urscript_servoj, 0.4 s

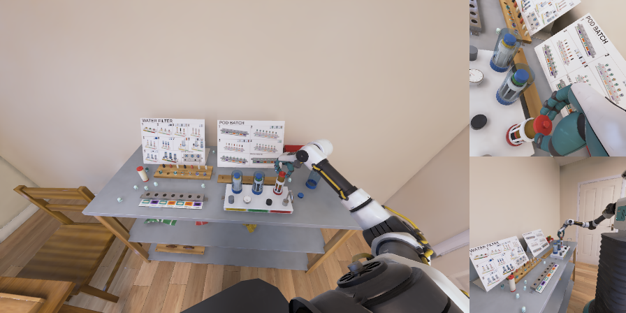R joints 9 55 101 63 -68 -10, 471 -448 176, 0 0 -100, 95 32 0, 28, tips 15 23 125, 24 66 125, 6 66 125, -10 41 58, -22 41 53. Torso joints 461. Base. Head -22 40. Camera 70 -38 723, 71 -29 -64, -38 -93 0
servoj([0.1499, 0.9601, 1.7549, 1.1010, -1.1888, -0.1808])
rq_move(182)
set_thumb([0.015, 0.023, 0.125])
set_index([0.024, 0.066, 0.125])
set_middle([0.006, 0.066, 0.125])
set_ring([-0.010, 0.041, 0.058])
set_little([-0.022, 0.041, 0.053])
set_torso([0.461])
set_base([0.000, 0.000, 0.0000])
set_head([-0.3857, 0.6984])

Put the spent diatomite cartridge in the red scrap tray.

servoj([0.1876, 1.0587, 1.8135, 1.1801, -1.2316, -0.1093])
rq_move(223)
set_thumb([0.016, 0.043, 0.120])
set_index([0.023, 0.058, 0.123])
set_middle([0.005, 0.056, 0.121])
set_ring([-0.010, 0.042, 0.056])
set_little([-0.021, 0.041, 0.051])
set_base([0.000, 0.000, 0.0001])
set_head([-0.3872, 0.6976])
